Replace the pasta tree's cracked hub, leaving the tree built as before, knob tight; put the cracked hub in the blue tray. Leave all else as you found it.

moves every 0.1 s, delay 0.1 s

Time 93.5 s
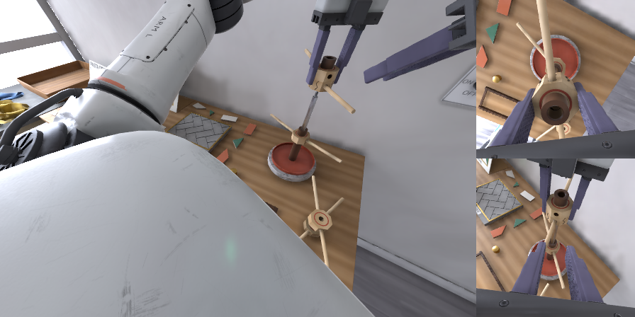C548 R566534334481571568596500527032e596519223 L557551367500600500599500514057e490505340 E553549

R497524514 L501500500500495500500
R496524515
R496524514
R497521512
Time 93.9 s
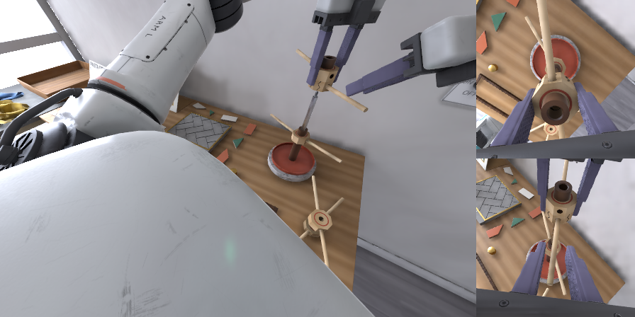C548 R564545340481571568596500527032e594524227 L557551367500600500596500527057e490505340 E553549

R498516510
R499509506
hold
hold
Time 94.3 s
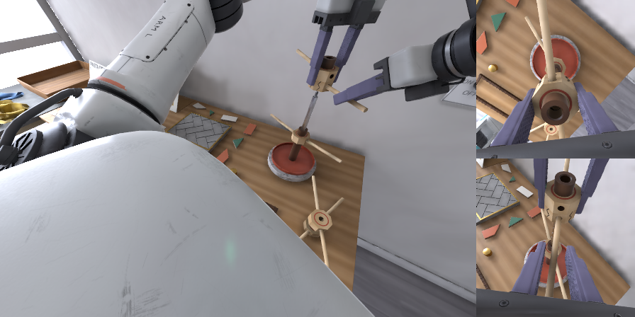C548 R563552345481571568596500527032e593528229 L557551367500600500596500527057e490505340 E553549

hold
hold
hold
R499500500500500500468
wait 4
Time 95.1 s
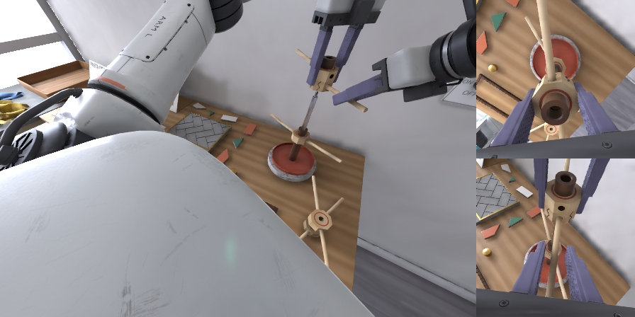C548 R563552345481571568596500527032e593528229 L557551367500600500596500527057e490505340 E553549

hold
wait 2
R500499499
R501499495
R502499491
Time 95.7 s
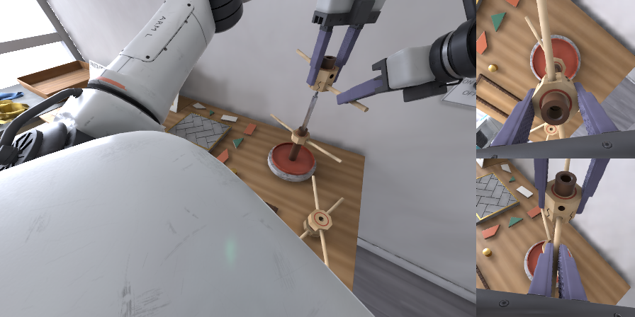C548 R563552345481571568596500527009e593528229 L557551367500600500596500527057e490505340 E553549

R503499489
R504499488e508497488
R503498489e507496489
R502496491
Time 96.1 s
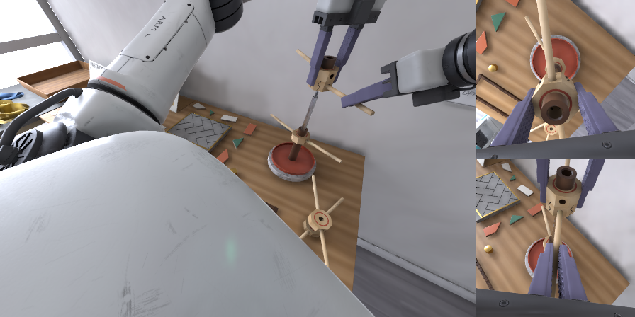C548 R564551340481571568596500527009e596527225 L557551367500600500596500527057e490505340 E553549

R501492494
R501489497
R500489499
R499489501
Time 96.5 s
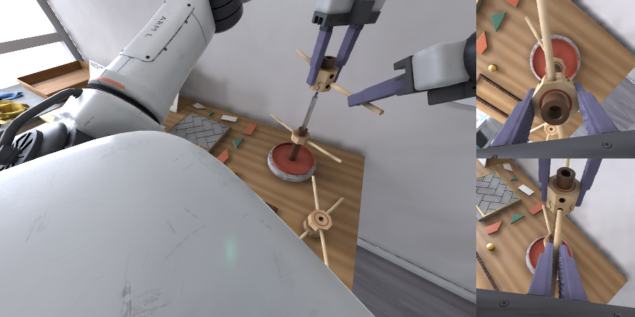C548 R565548337481571568596500527009e597526223 L557551367500600500596500527057e490505340 E553549

R499492503
R499496505
R499499506
R498500506
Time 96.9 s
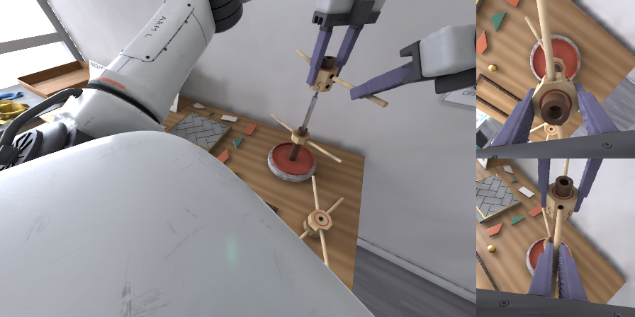C548 R565545339481571568596500527009e596524225 L557551367500600500596500527057e490505340 E553549

R498500506
R498501507
R498501508
R498500508
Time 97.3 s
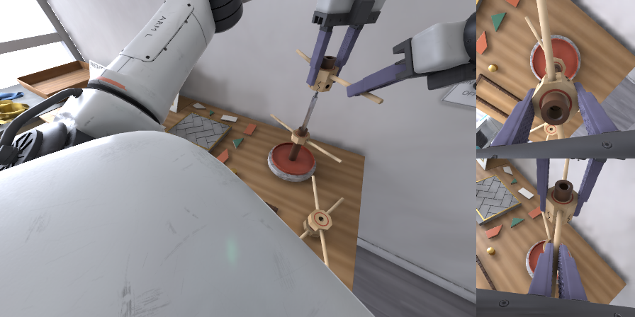C548 R564545341481571568596500527009e594524227 L557551367500600500596500527057e490505340 E553549

R498500507
R498500506
R499500504
hold
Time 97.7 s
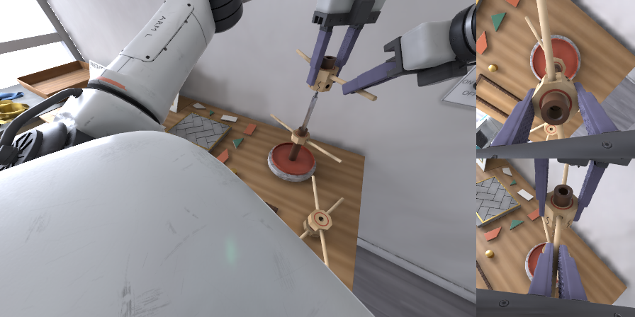C548 R563545344481571568596500527009e592524230 L557551367500600500596500527057e490505340 E553549

hold
R500500500500500500523
hold
hold
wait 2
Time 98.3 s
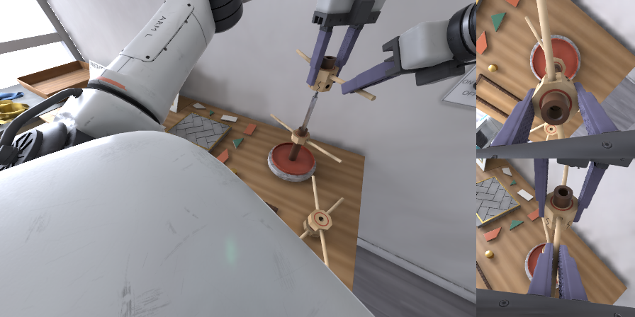C548 R563545345481571568596500527019e591524230 L557551367500600500596500527057e490505340 E553549

hold
R500498498
R503491491
R505482482
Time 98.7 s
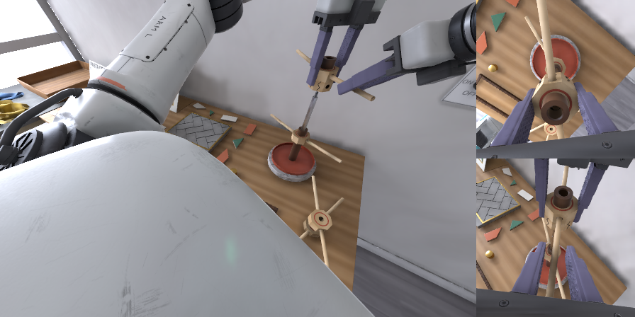C548 R563545344481571568596500527032e591524230 L557551367500600500596500527057e490505340 E553549

R508476474499500500500
R511474467496500499500
R517482457492500498500e510481478
R522491448488500497500e511483474 L498499500
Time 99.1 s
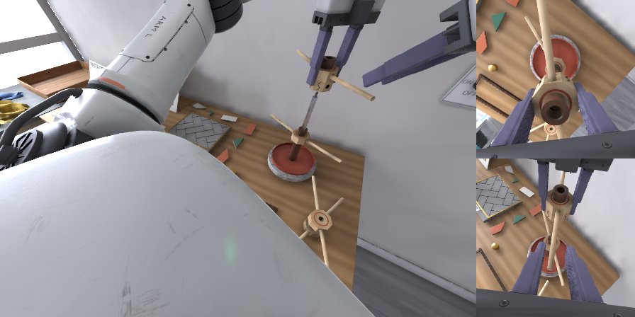C548 R566536334482573566596500527032e596519223 L557551367500600500596500527057e490505340 E553549

R527499445487500497500e512489472 L491494499
R529505445487499497500 L482491497
R528509446486499497500 L467501495
R528510447486500497500 L453513493
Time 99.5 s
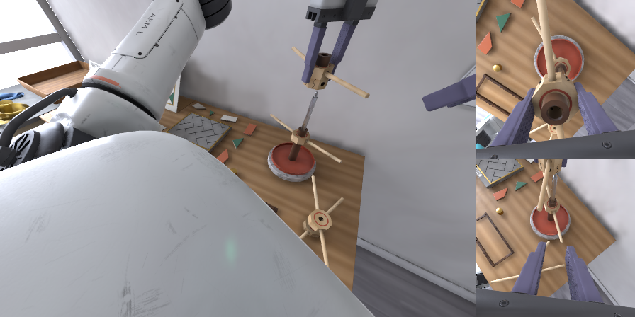C548 R580535308486585551596500527032e601514211 L551549366500600501596499527057e485504342 E553549

R528512448486500496500 L447522492499499501500
R529514447486500496500e507498473 L446527491
R531515445486500497500e506498473 L447531491499500501500
R531515446486500497500e505497472 L447532492
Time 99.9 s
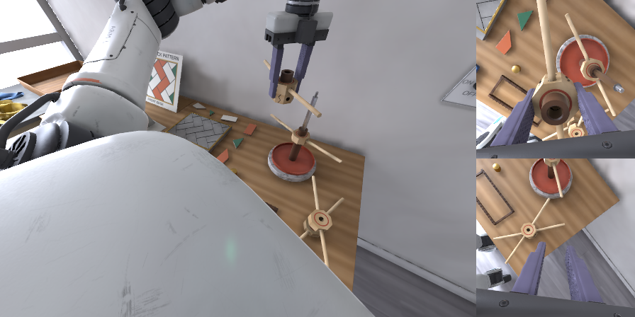C548 R593540285491594533596500527032e605514199 L528560362500600501596499528057e459510349 E553549

R531516447486500496500e502491470 L448532492
R530516447486499496500e499487468 L448533492
R529516448486499497500e497487470 L449534492
R528515451487500497500e495487472 L450534492
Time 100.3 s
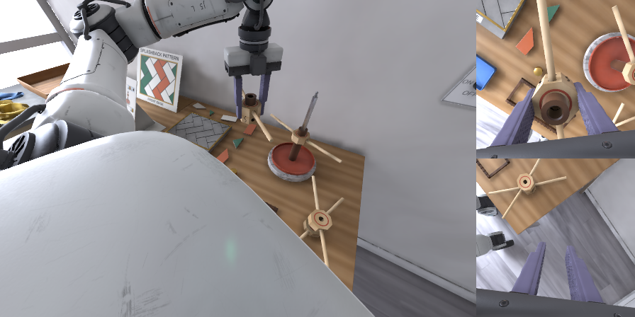C548 R606547261496599514596500527032e607511185 L505574358501600501596499527057e435522348 E553549

R522512462490500497500e496491479 L450534493
R515509474493500498500e497495487 L449534493
R508505486e499498494 L450535492
R503501496498500499500e499498499 L451536492
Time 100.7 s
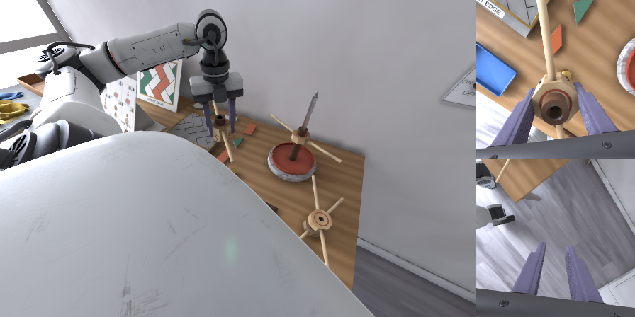C548 R615552246499600501596501527032e605507175 L483590355501600500596499527057e414536339 E553549

L451535492
L451535493e466527454
L451535493e471525451
L451535492e475518449
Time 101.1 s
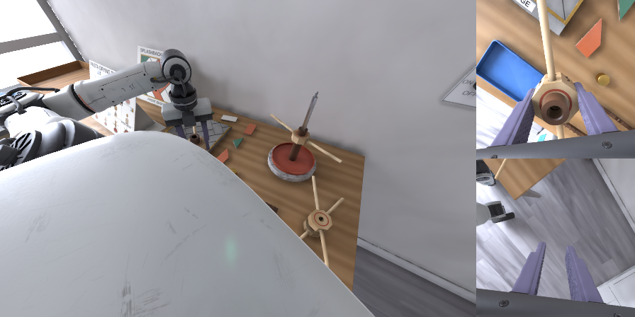C548 R615552246500600500596500528032e605507175 L461606351501600500596499527057e397550320 E553549

L452535492e479512450
L455533493e484508454
L464527494
R500500500 L475519496e493495478
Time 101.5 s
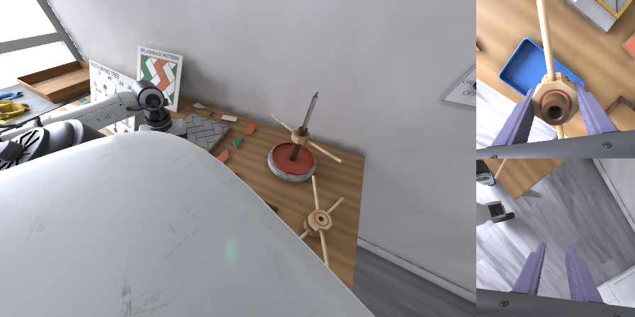C548 R615552246500600500596500527032e605507175 L443619348500600500596500527057e388556297 E553549

L487509498500499501500e496493491
L495502500
hold
hold
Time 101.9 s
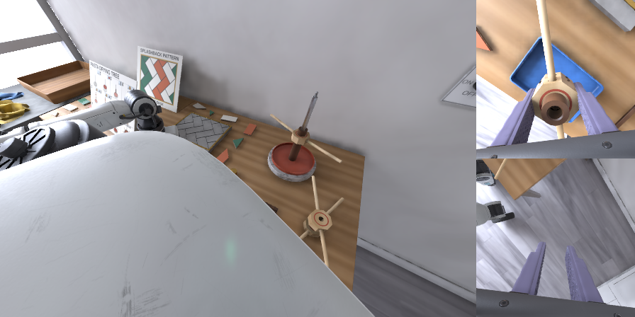C548 R615552246500600500596500527032e605507175 L436625347500600500596500528057e386554291 E553549

L501508500
L502516500
L501518500e499497502
L500517500e499491505
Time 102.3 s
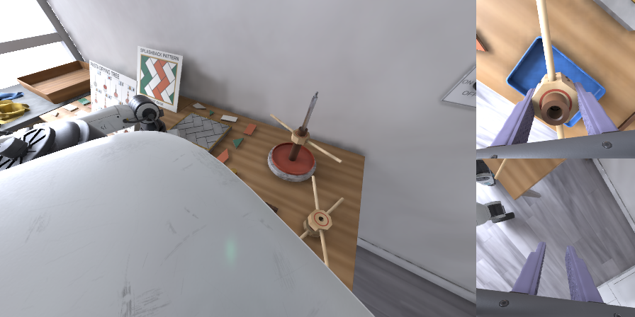C548 R615552246500600500596500527032e605507175 L436629347499600500596501528057e386554292 E553549

L500514500e498492503
L500510500500500499510
L500505500
hold
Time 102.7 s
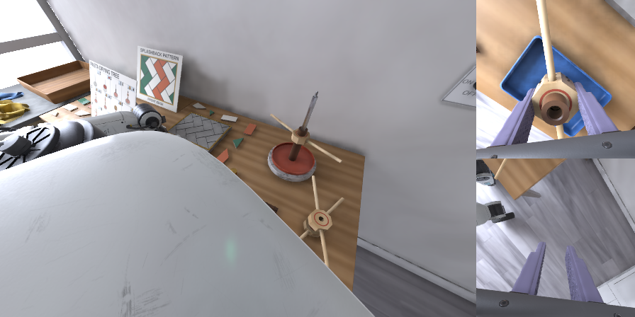C548 R615552246500600500596500527032e605507175 L436635347500600500596500528057e386552294 E553549

hold
L500498500
L500489500
L500481499500500500493
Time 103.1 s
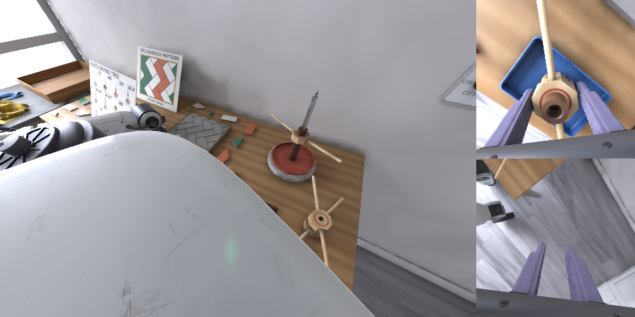C548 R615552246500600500596500527032e605507175 L436634347500600500596500528067e386552294 E553549

L500486499
L500494500
hold
hold
